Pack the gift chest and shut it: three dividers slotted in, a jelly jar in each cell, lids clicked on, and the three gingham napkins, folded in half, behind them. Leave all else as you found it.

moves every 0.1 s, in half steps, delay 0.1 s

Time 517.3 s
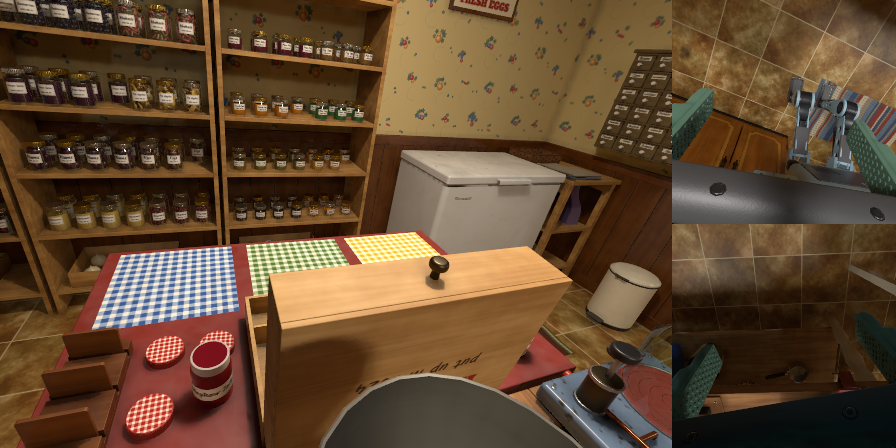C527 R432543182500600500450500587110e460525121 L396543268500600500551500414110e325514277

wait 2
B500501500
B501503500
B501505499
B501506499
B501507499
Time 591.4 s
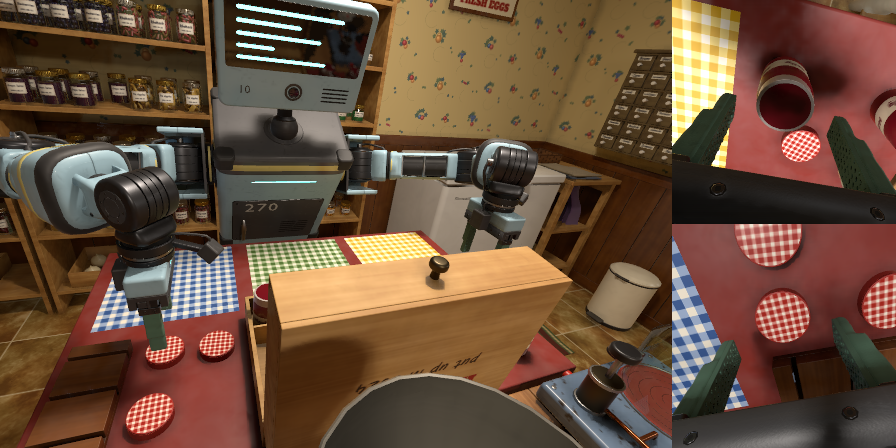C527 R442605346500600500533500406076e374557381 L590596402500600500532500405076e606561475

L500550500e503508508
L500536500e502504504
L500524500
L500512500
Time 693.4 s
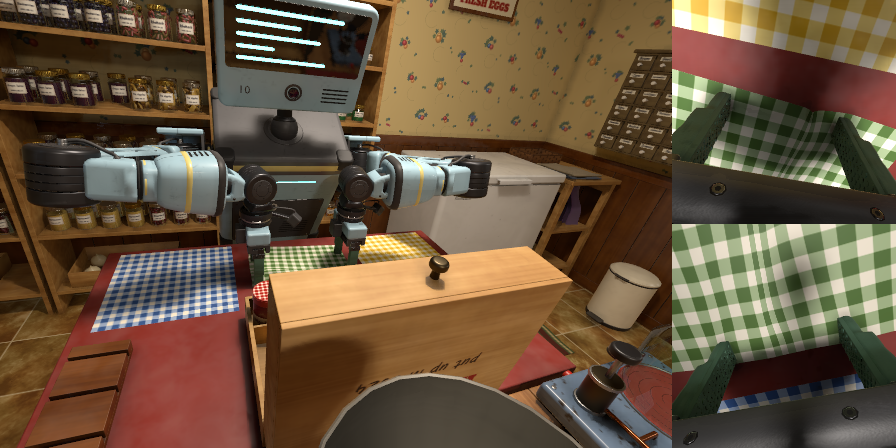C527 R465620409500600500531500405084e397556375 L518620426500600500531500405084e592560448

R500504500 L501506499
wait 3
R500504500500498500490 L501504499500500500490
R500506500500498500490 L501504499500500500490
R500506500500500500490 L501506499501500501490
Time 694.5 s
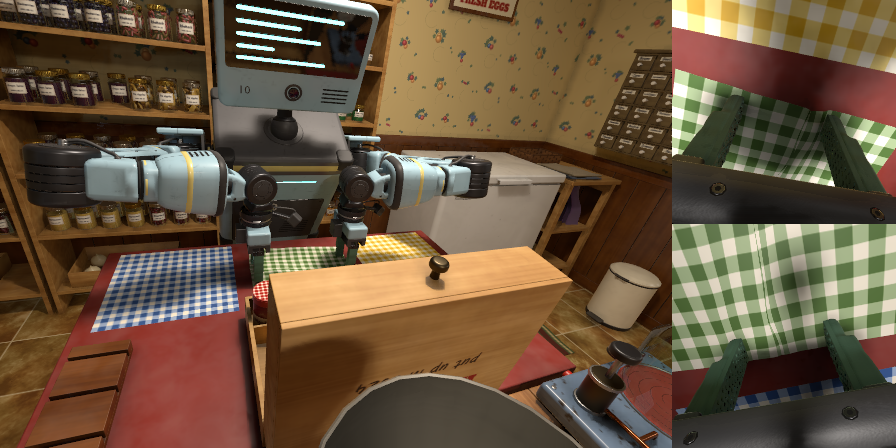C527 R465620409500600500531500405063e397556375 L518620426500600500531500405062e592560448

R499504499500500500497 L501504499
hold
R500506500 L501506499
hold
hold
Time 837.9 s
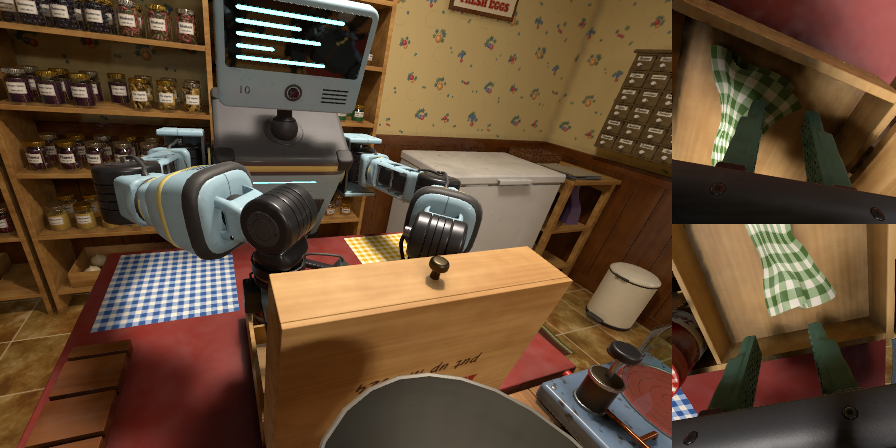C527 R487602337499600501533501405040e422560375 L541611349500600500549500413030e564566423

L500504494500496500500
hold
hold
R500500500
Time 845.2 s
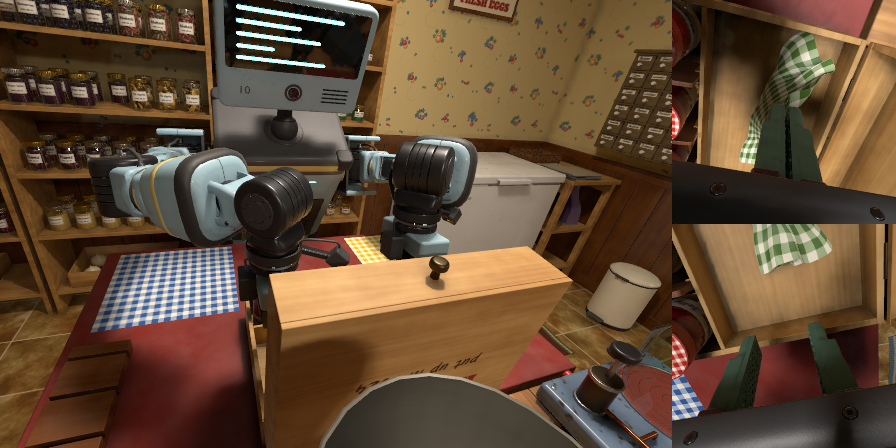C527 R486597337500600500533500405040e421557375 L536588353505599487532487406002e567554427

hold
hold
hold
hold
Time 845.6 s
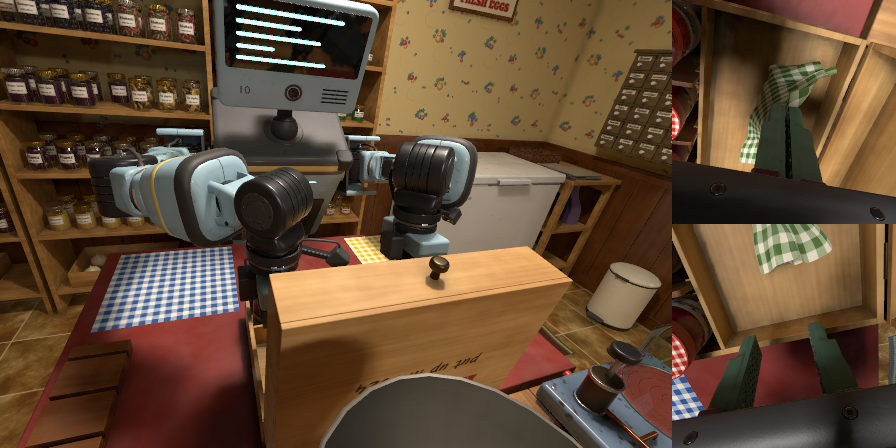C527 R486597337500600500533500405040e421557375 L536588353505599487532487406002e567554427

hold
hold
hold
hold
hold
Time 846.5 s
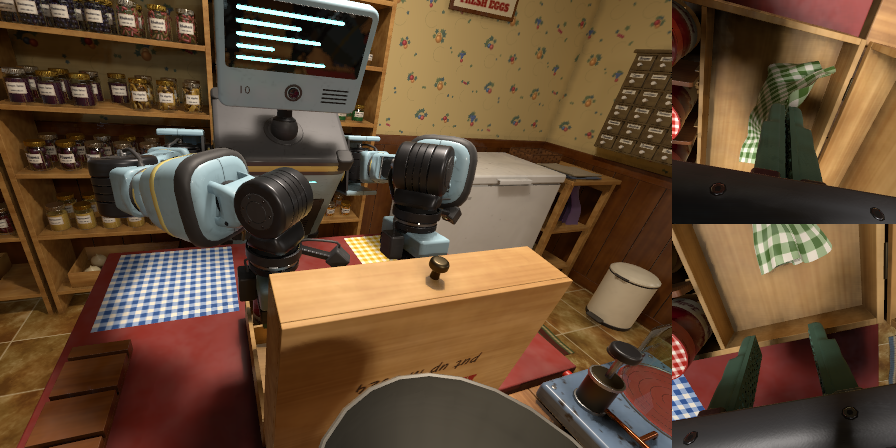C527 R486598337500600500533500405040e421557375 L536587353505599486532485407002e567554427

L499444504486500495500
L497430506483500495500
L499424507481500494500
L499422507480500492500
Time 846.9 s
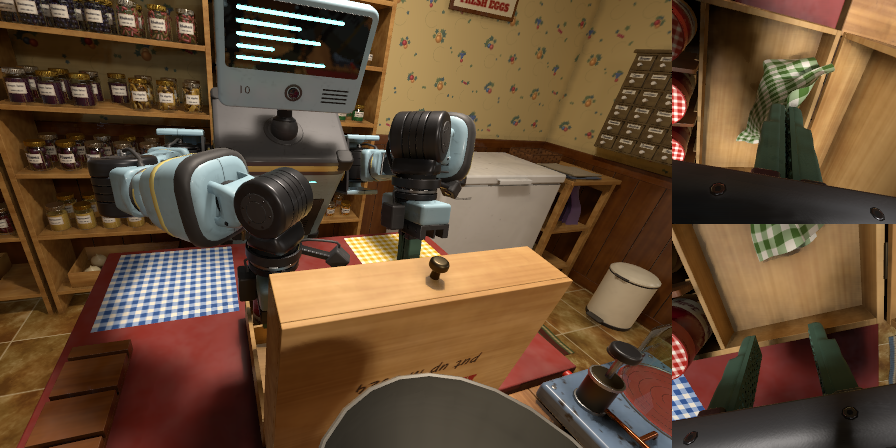C527 R486597337500600500533500405040e421557375 L536575354508597476532475409002e569548430

L496422507480500492500
L498422509480500492500
L502422510477500492500
L503422511476500491500
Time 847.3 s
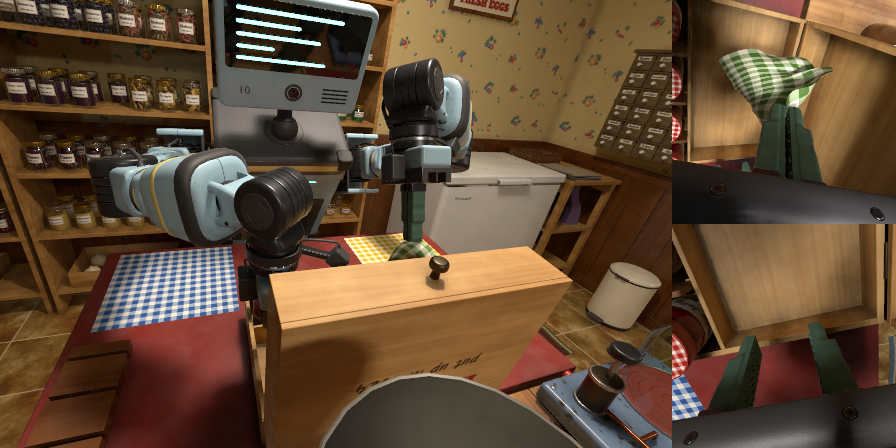C527 R486597337500600500533500405040e421557375 L535558356514591462530459414002e569540434

L503424514473500491500
L503422514473500491500
L505422515473500491500
L503430514474500490500
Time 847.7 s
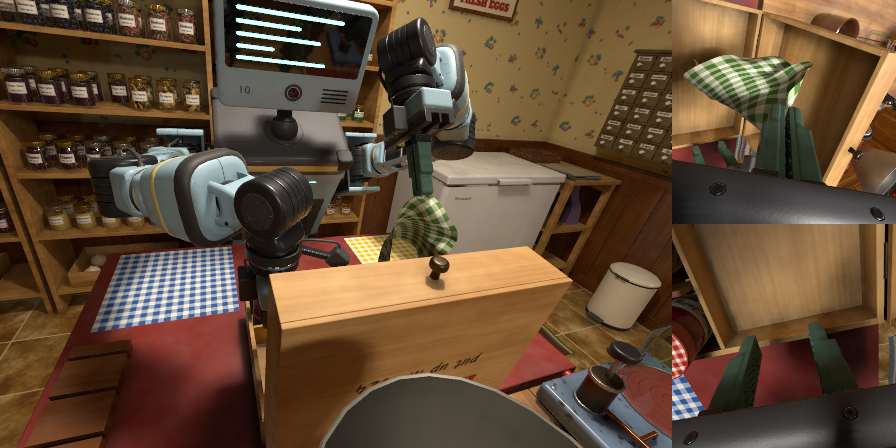C527 R486597337500600500533500405040e421557375 L536538359520579442526439425002e572532441

L505440513477500492500
L505454510483500495500
L503470506490500496500e502484515
L500486503494500497500
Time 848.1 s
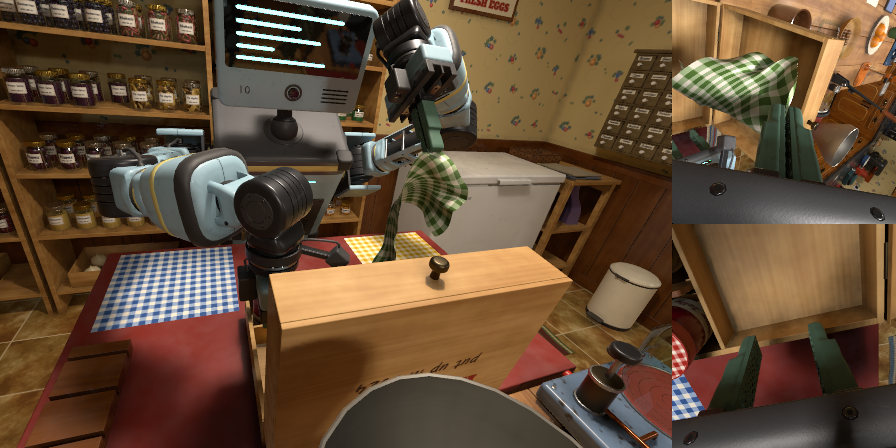C527 R486597337500600500533500405040e421557375 L537526361524568431522427436002e573528445

hold
L500500500
hold
hold
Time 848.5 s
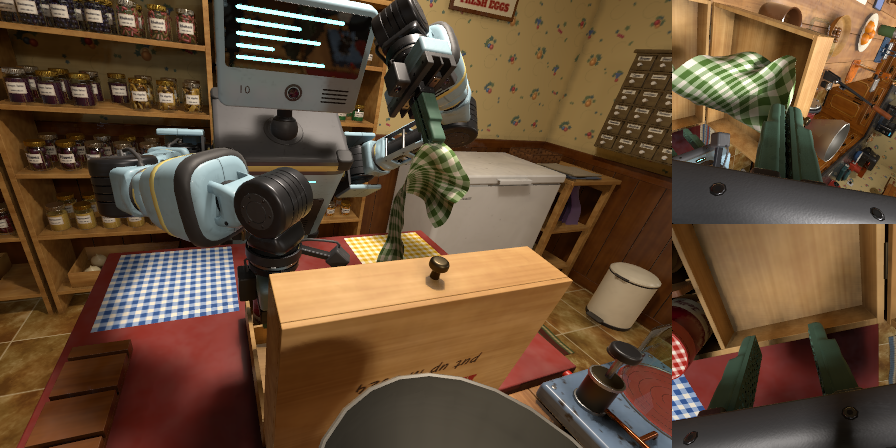C527 R486598337500600500533500405040e421557375 L537525362524567430522426437002e573527446

hold
hold
hold
hold
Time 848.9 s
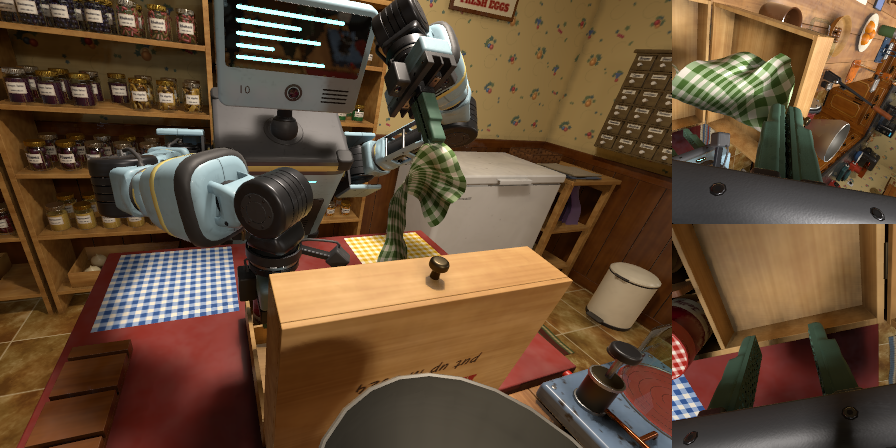C527 R486597337500600500533500405040e421557375 L537525362524567430522426437002e573527446

hold
hold
hold
hold
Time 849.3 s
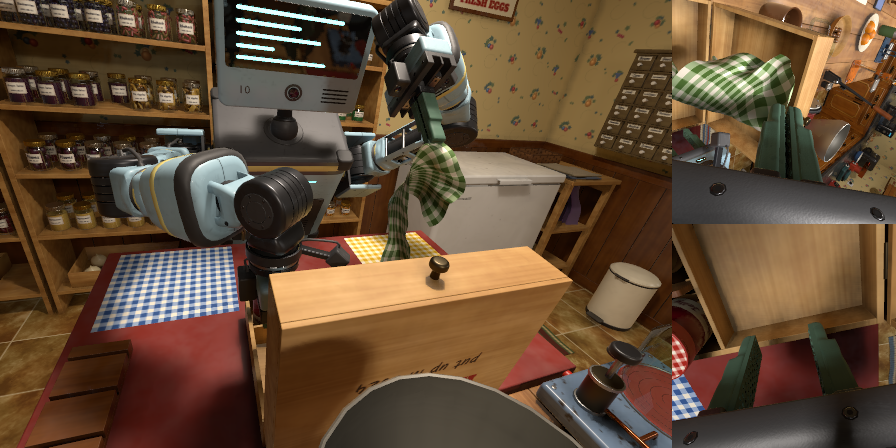C527 R486597337500600500533500405040e421557375 L537525362524567430522426437002e573527446

hold
hold
hold
hold
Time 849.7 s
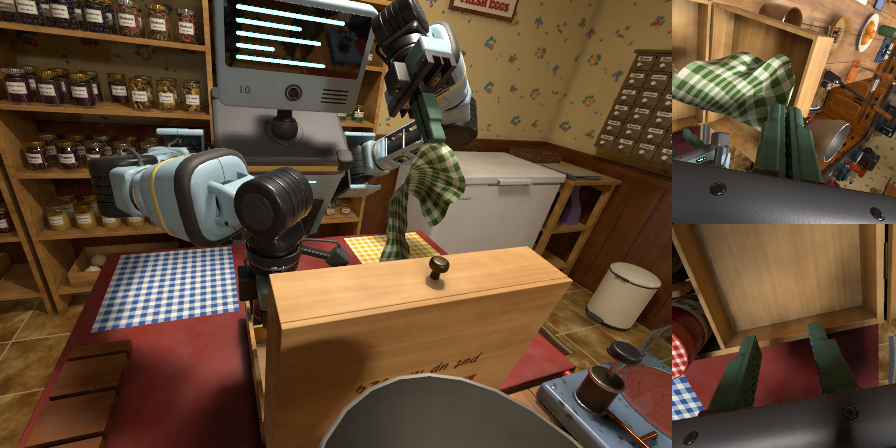C527 R486597337500600500533500405040e421557375 L537525362524567430522426437002e573527446

hold
hold
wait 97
R500498500499500499520
R501492501498500493500
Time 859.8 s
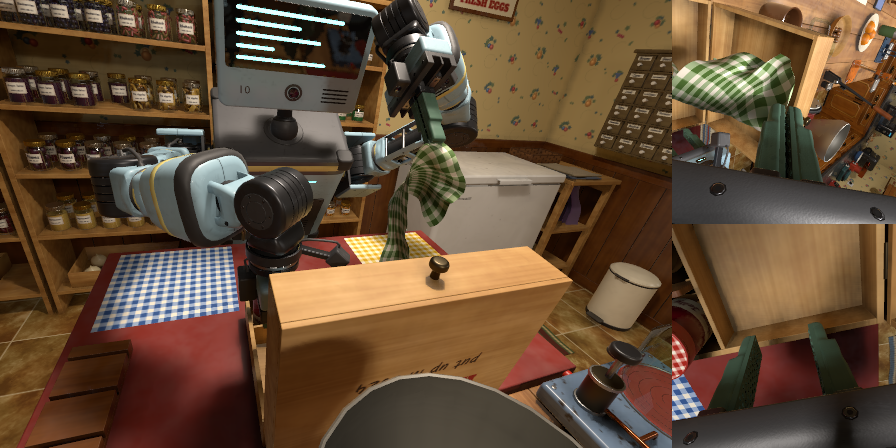C527 R486597337500600500533500405040e421557375 L537525362524567430522426437002e573527446

R500484503500500489500
R500476506501500482500
R502466507500502473500
R503458508500502467500
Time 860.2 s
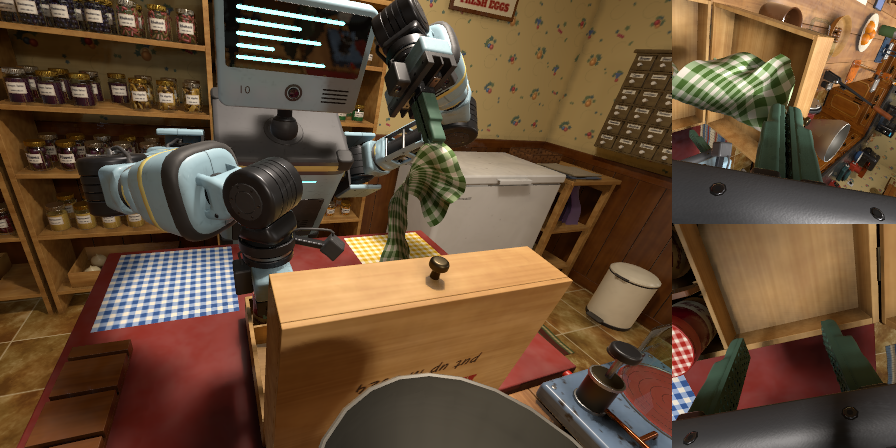C527 R486593338511599499532496405060e413557374 L537525362524567430522426437002e573527446

R503454508499502466500
R502452510499502463500
R502450510499500463500
R502450510499500463500
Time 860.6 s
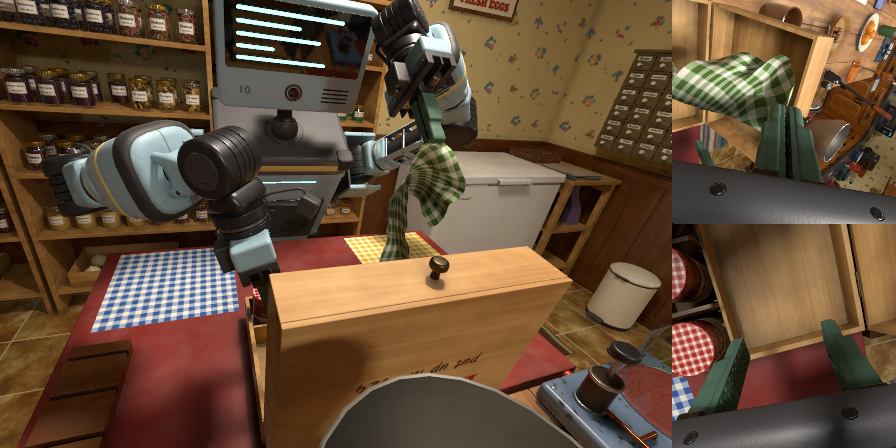C527 R487584340534594498529487405060e404558374 L537525362524567430522426437002e573527446

R503450511500502465500
R502450513503502465500
R503450514504502463500
R503450517506504464500
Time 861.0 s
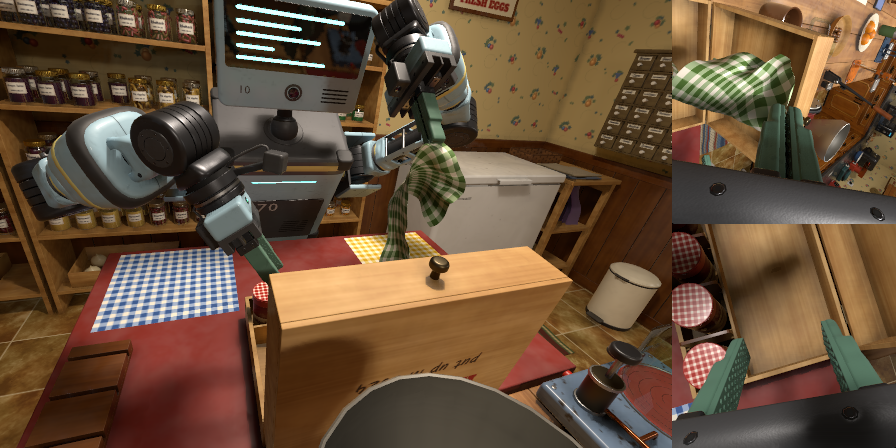C527 R487572343561579497522479405060e391562375 L537525362524567430522426437002e573527446

R505450521510504466500e465512506
R504452522513504466500
R504452522513504466500
R504450522513504466500
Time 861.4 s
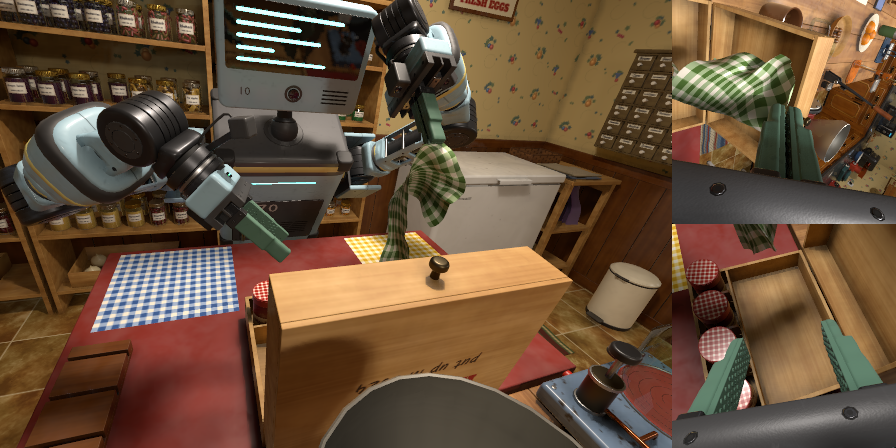C527 R488561347580560500513482403060e384566376 L537525362524567430522426437002e573528446

R504452522513504466500
R504450522513504466500
R504450522513504466500
R502450521513504466500
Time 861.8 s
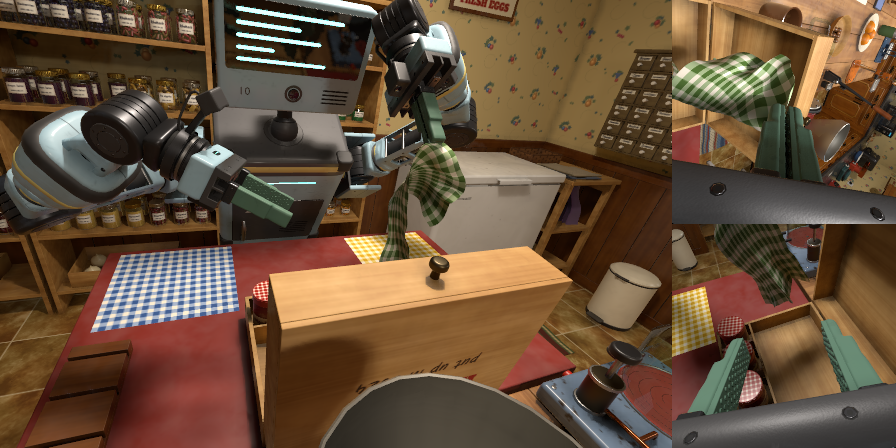C527 R489549352593537501506489401060e379571377 L537525362524567430522426437002e573528446

R502450521513504466500
R501454520510504468500
R499462518509502473500
R499470513508502480500
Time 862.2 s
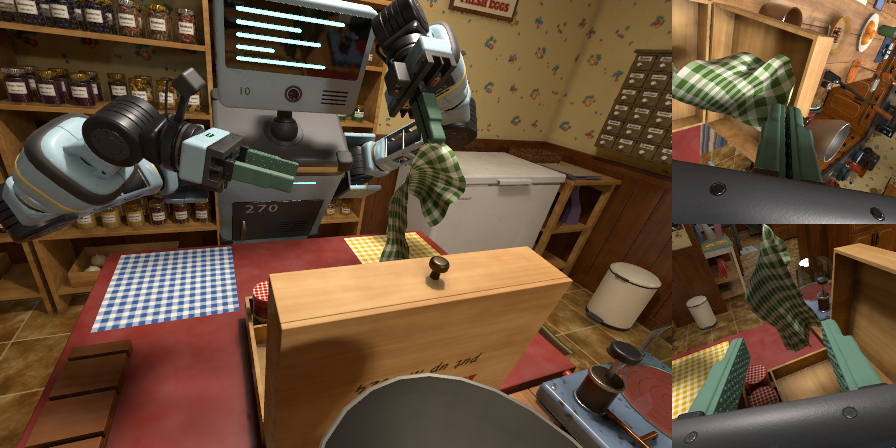C527 R490539357599513500501496400060e376575378 L537525362524567430522426437002e573528446

R500480508505502486500
R502488504502500491500
hold
hold
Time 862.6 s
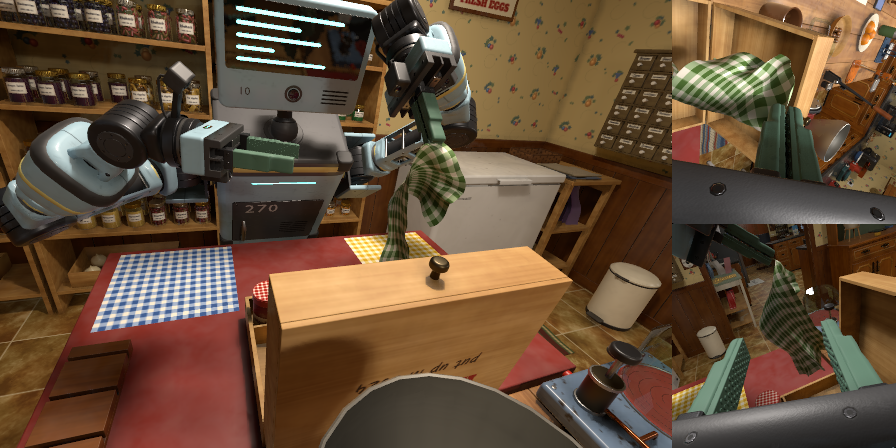C527 R490535359600504500500500400060e375576378 L537525362524567430522426437002e573528446

R500502500
hold
hold
R492504500503500506540 L500500503
R483510501506500511500 L500500508500500503500
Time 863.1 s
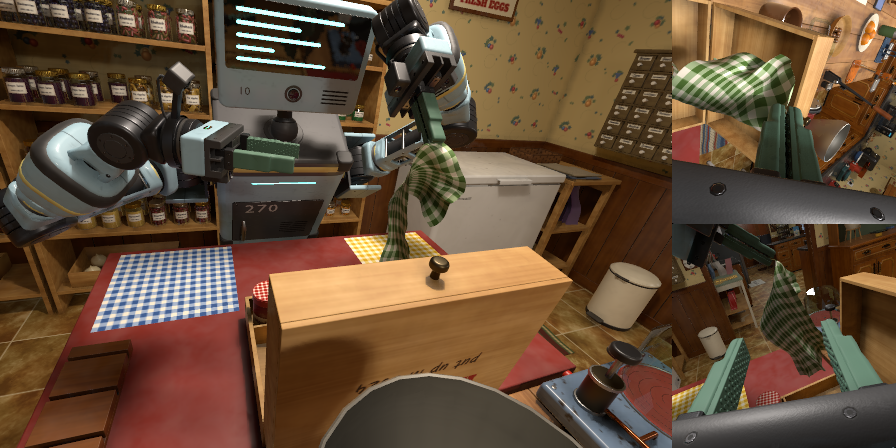C527 R490535358600505500500500400062e375577378 L537525362524567430522426437002e573528446

R472516501511502518500 L499500516502500507500
R465520503514502524500 L498502520503500508500
R458524502518500528500 L497502524503500508500
R452528502520500532500 L495502528502502510500
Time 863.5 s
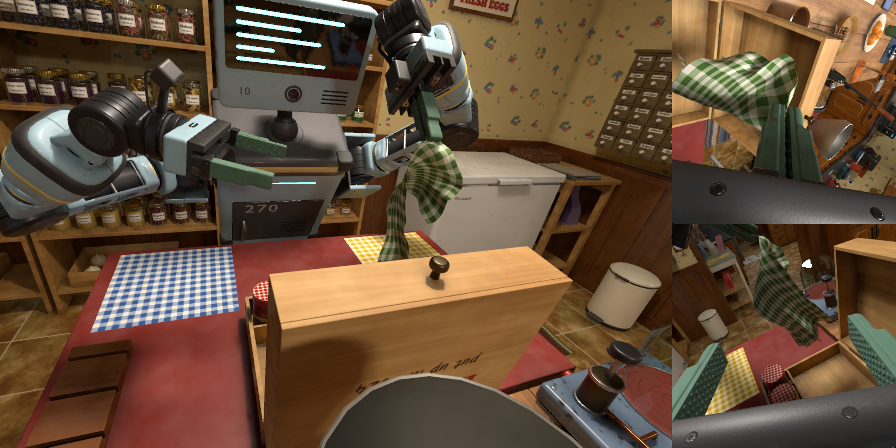C527 R482540359598522501498511401100e370572381 L536525366520569431526428436002e575528447

R449528502518500533500 L498500528503502511500
R449528502520500532500e479470514 L498502528503500511500
R449528502520500532500e485474511 L497502530503500511500
R451528503520502532500 L495500528503500511500
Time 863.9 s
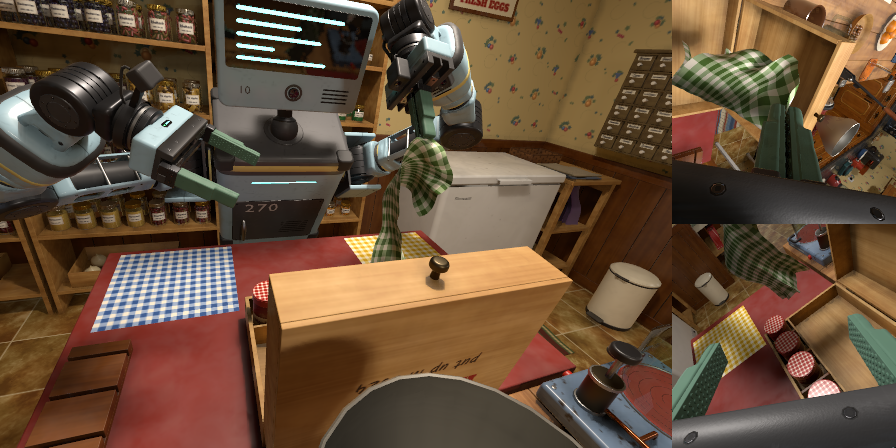C527 R470546359589544506494525403100e366567384 L536525373514572432531432434002e579529450

R456526506521508530500 L497502527503500511500
R465520508521512525500 L498502528503502511500
R475518509521518522500 L497502530503502511500
R482518511521524519500 L497502530505500510500
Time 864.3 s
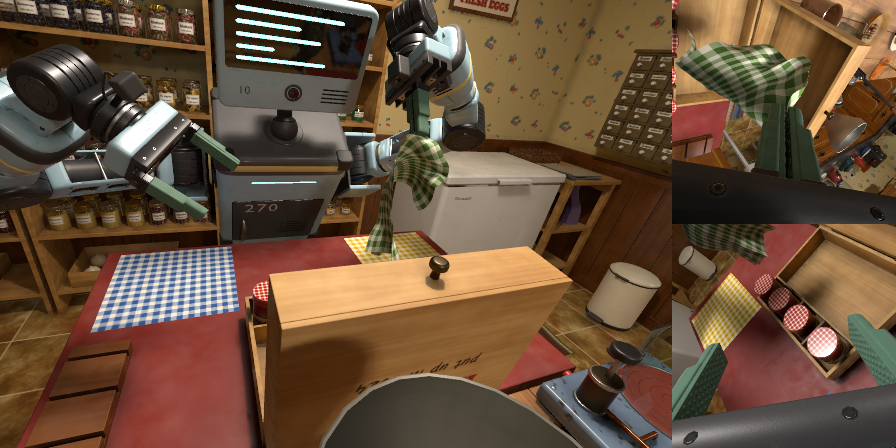C527 R462551361581559507481537409100e364564385 L535526378508574433536436432002e581530452

R483516512520528516500 L497504527505500510500
R485518513520528516500 L495504526505502510500
R485516513520528516500 L497506527503502511500
R485516513520528516500 L497506527503502511500
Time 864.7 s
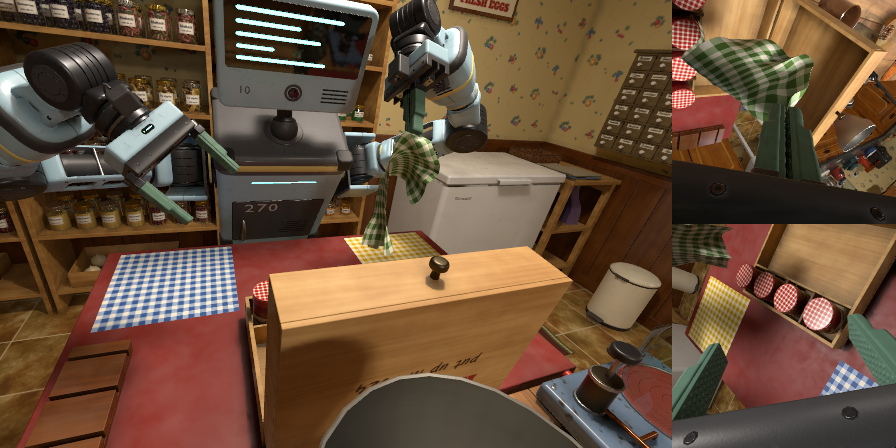C527 R459555363573568501458547422100e361561387 L534527384501576436540441430002e584531455

R484516515520526516500 L497508527506502511500
R482518513519526518500 L495508528507504510500
R485516513519526518500 L497508527506504508500
R485516513520528516500 L497508527505502510500
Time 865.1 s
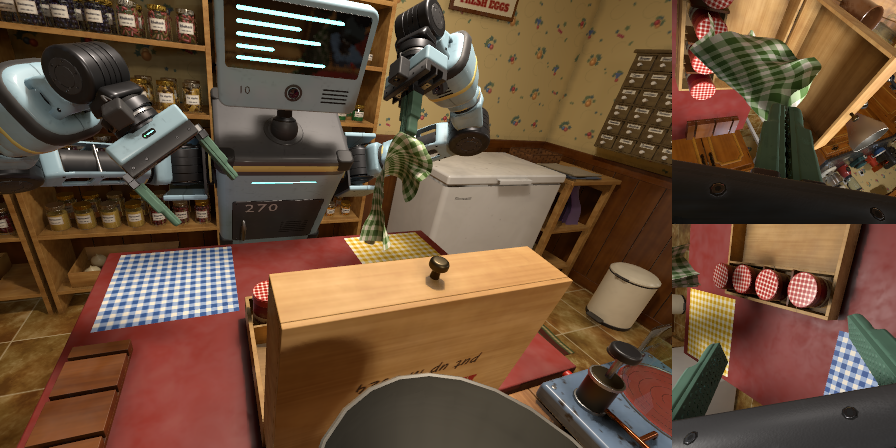C527 R455558366564577497437551441100e360558389 L533528390494579439543447427002e587533457

R485516516520528516500 L495510528505502510500
R482516516520526516500 L497510527506504508500
R484514515520526516500 L497510527506504508500
R484514515520528516500e499486504 L497510527506504511500
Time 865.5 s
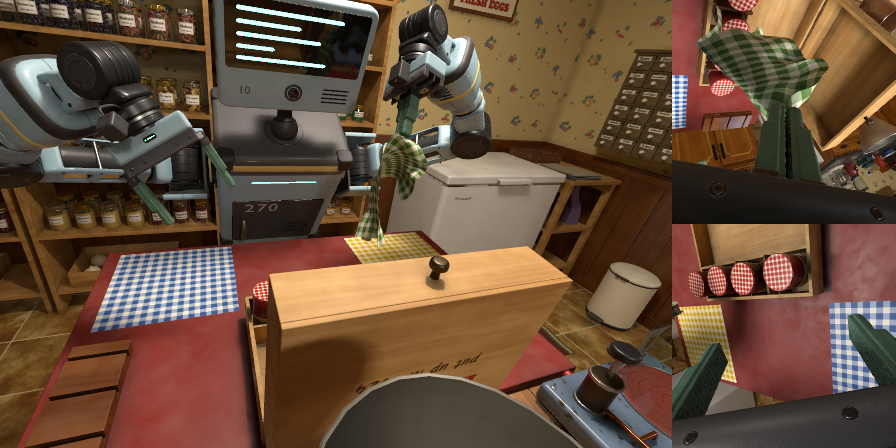C527 R451562370553585498419549467100e360555390 L532531397486581442545453424002e591536460

R485516516519528515500e496484507 L497510527506504511500
R485514516519528512500 L495510526506502508500
R486514515517532511500 L495510526506502508500
R489514515516534509500 L495510526506504508500
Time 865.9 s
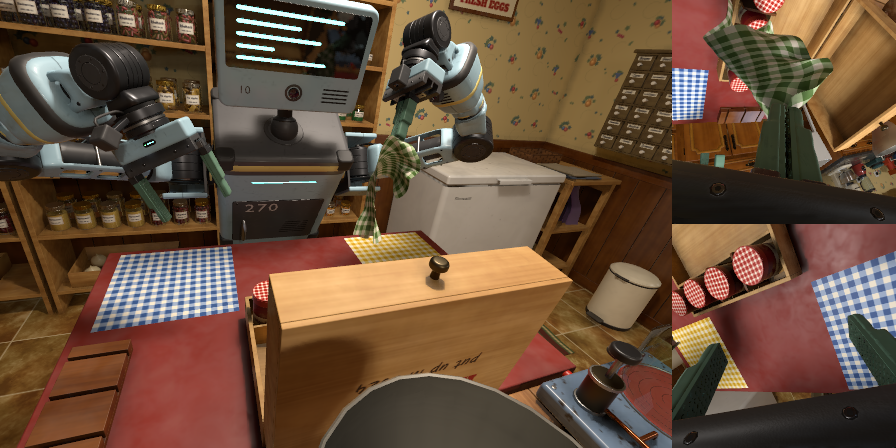C527 R448565373545589500411544490100e359553391 L532533403480581446546459422002e593538462

R492512514514534505500 L497512527506504508500
R492512514514534505500 L495514526506502508500
R492512514514534505500 L495516523507504507500
R492512514513534504500 L495518520506504505500e511508515
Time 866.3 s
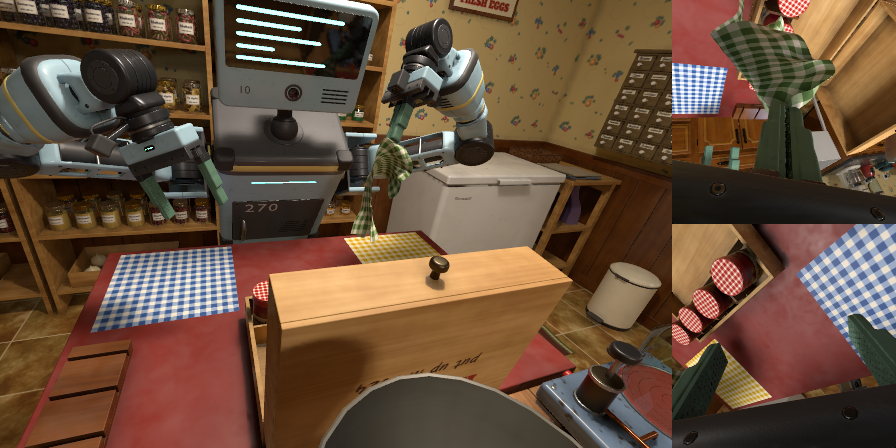C527 R446568377540592499410540519100e358552392 L531535408474582450547465419002e596541465

R492512514513534504500 L495518520504502504500
R492512514514536505500 L494520521506502503500
R491512516514536505500 L494522519507504504500
R492512514512534505500 L495524517507504504500
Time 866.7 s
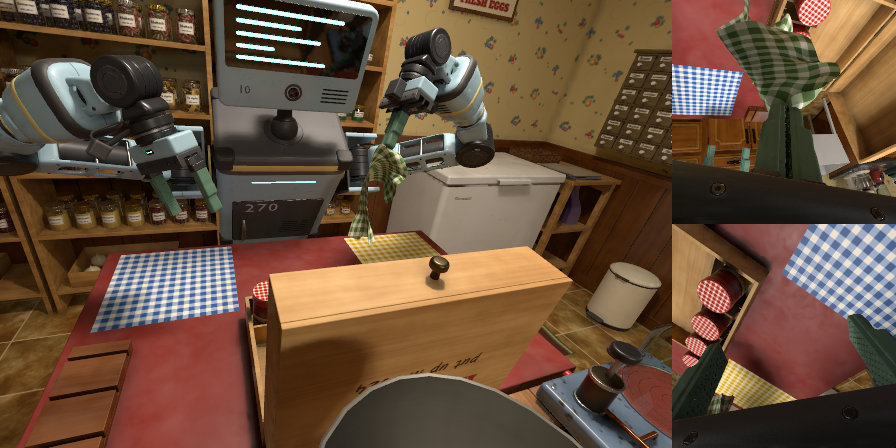C527 R445570380537593498418533547100e356552393 L530540413470583454546470416002e598543467

R492512514512534505500 L495524517506504503500
R492512514514534505500 L494524519504504501500
R492512517514534505500 L494524519506502503500
R492512517514536505500 L495524517506502503500
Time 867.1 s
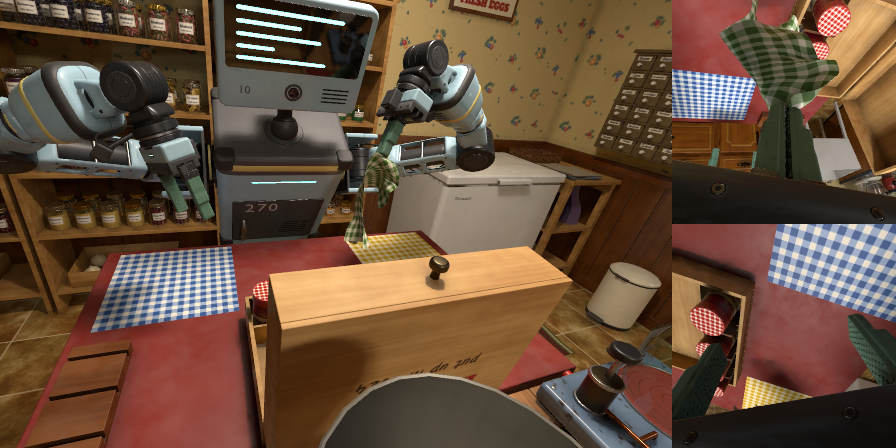C527 R443573384532595498435524572100e355551394 L528546417467585459544475414002e600547470

R492512514513536504500e495492509 L495524517506504503500
R492512514513534504500 L494524516506504503500
R492510514513530504500 L494524516507504501500
R493510513510526504500 L496520513
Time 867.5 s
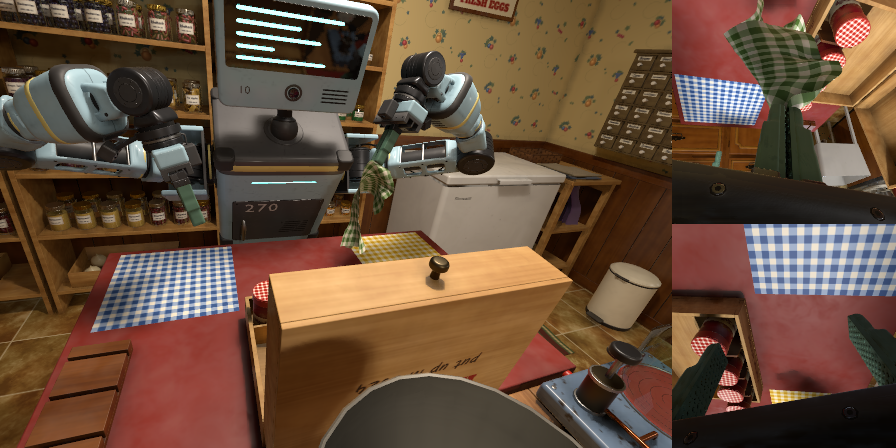C527 R441576387529596499454515587100e354550396 L527551420465586463542479412002e601549471

R496508510507520504500 L496514510503502500500
R496504507506514503500 L499510507
R497502503504508501500 L500506503501500501500
hold
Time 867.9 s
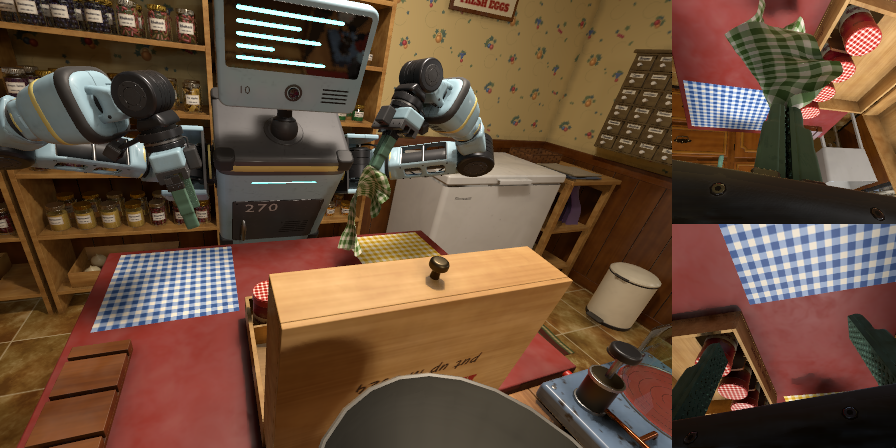C527 R440577389527596500466509594100e354550396 L527554422464586465541481411002e602551472

hold
hold
hold
L497498500
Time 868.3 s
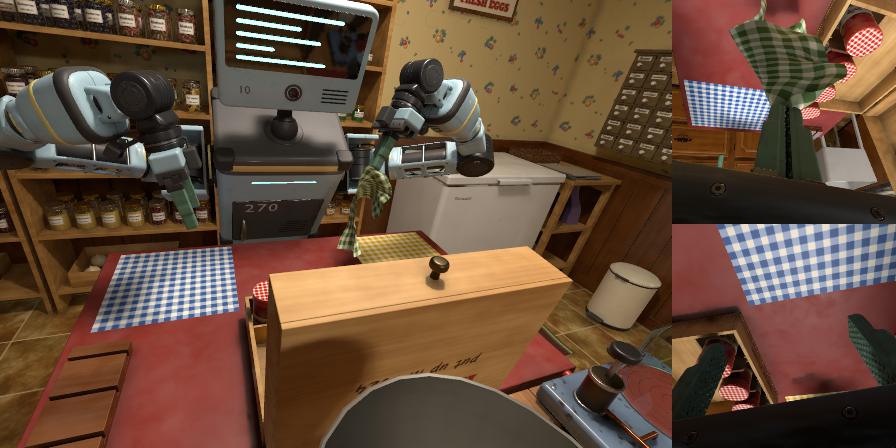C527 R440577389527596501467509594100e354550396 L527554422464586465542481411002e602551472

hold
hold
hold
hold
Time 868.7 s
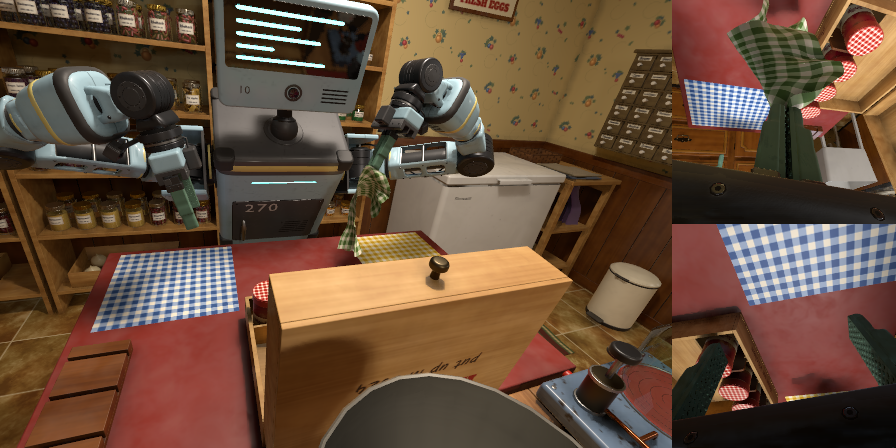C527 R440577389527596501466509594100e354550396 L526553422464586465542481411002e602551471

hold
hold
hold
hold
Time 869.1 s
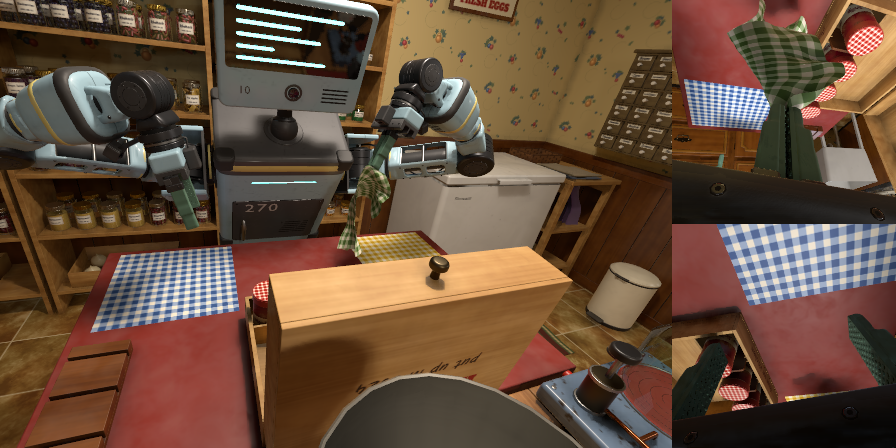C527 R440577389527596501466509594100e354550396 L526553422464586465542481411002e602551471

hold
hold
hold
hold
B497500500
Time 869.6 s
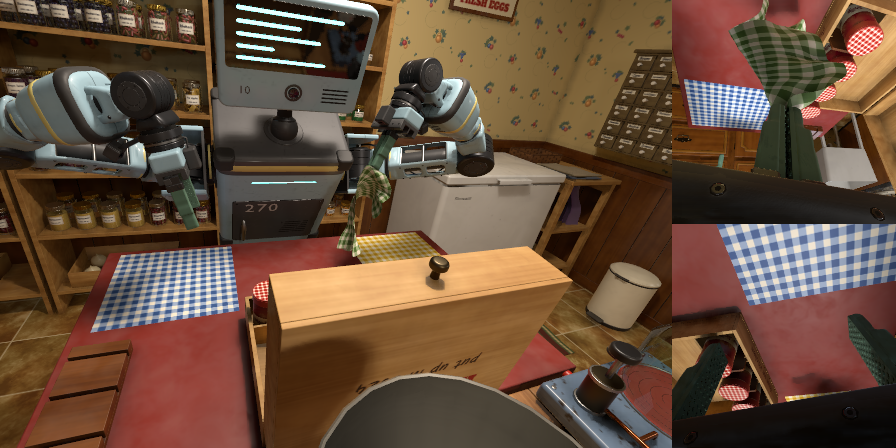C527 R440577389527596501466509594100e354550396 L526553422464586465542481411002e602551471

B486501500
L500498503 B471503501
B460504501
R499496510 B457504501
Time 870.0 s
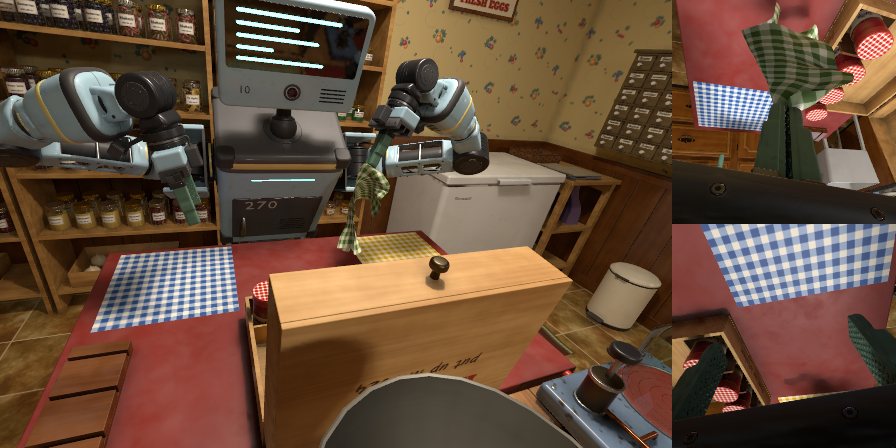C527 R438577396527596501466508594100e352550402 L525554430464587465542482411002e601551477

B464503501
B479502501
hold
hold
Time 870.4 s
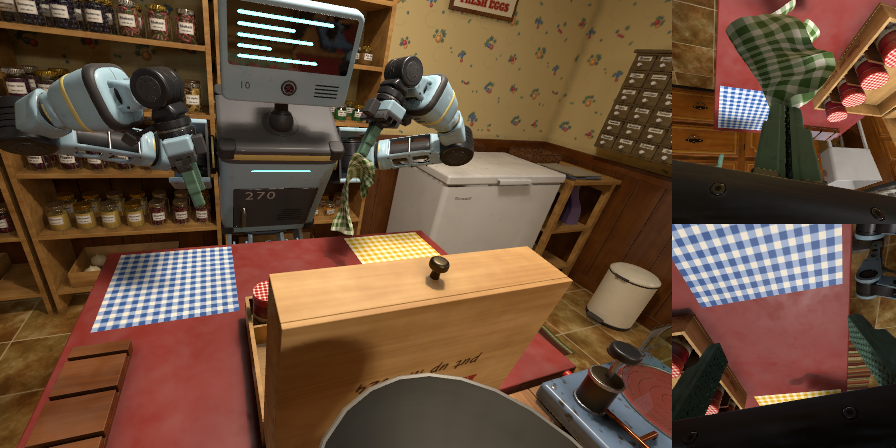C527 R435577411527596500466509594100e349550417 L521553445464586464542481411002e597551493

hold
L499500501
hold
hold
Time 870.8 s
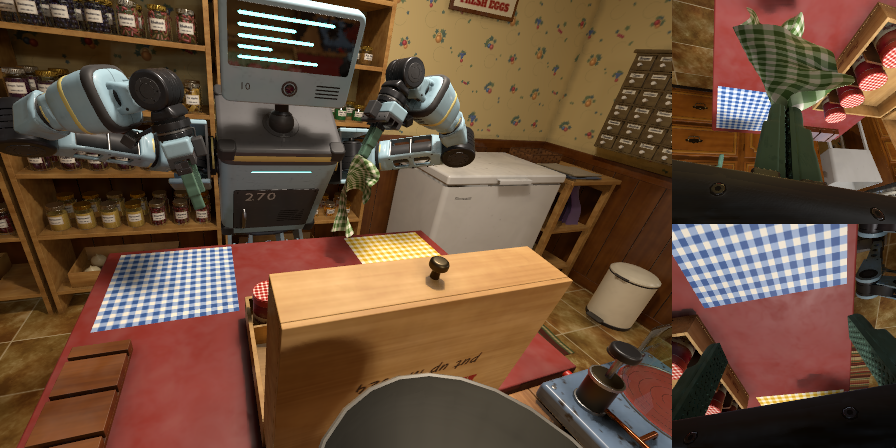C527 R435577409527596501466509594100e349550416 L522553443464586465542481411002e597551492

hold
hold
hold
hold
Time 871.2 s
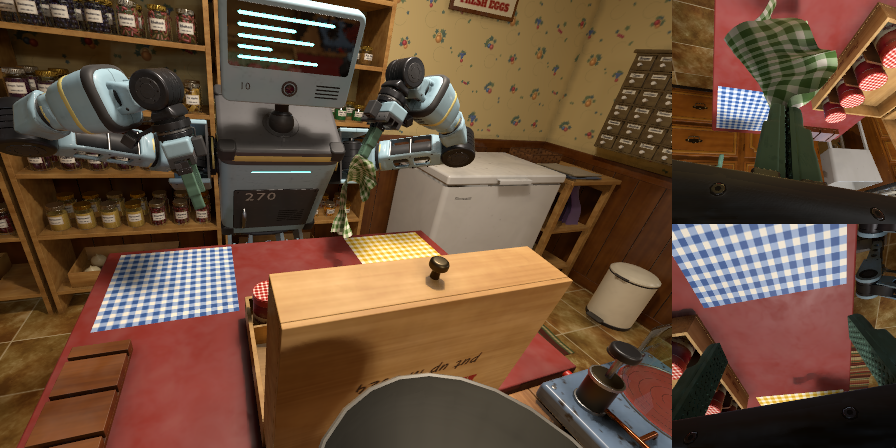C527 R435577409527596501466509594100e349550416 L522553443464586465542481411002e597551493

hold
hold
hold
hold
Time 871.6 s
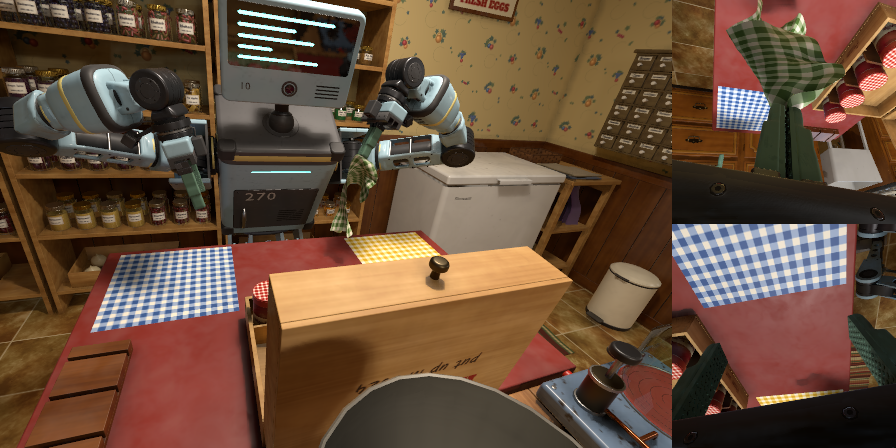C527 R435577409527596501466509594100e349550416 L522553443464586465542481411002e597551493

hold
hold
R501500499 L497500494500504497500
R500500497 L495500487498510493500
